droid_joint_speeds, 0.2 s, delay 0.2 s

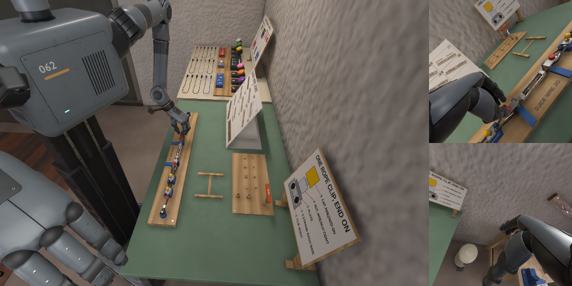R joints 27 51 8 138 55 -115 40, 477 -283 532, 0 0 -100, 100 0 0, 96, tips 17 -13 122, 29 106 123, 6 107 125, -18 107 121. L joints -52 89 -44 116 -71 -42 149, 131 366 86, 0 0 -100, -99 -16 0, 10, tips 17 -34 124, 25 -60 125, 6 -60 125, -13 -41 67. Torso joints 862. Base. Camera 671 -299 794, -34 65 -68, 88 47 2

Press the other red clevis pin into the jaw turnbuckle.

[0.00, 0.00, 0.00, 0.00, 0.00, 0.00, 0.00, 0.00, 0.000, 0.000, 0.000, 0.000, 0.000, 0.000, 0.000, 0.000, 0.000, 0.000, 0.000, 0.000, 0.00, 0.00, 0.00, 0.00, 0.00, 0.00, 0.00, 0.99, 0.000, -0.014, -0.002, 0.001, 0.014, -0.002, 0.000, 0.015, 0.000, 0.000, 0.000, 0.000, 0.000, 0.000, 0.000, 0.00]
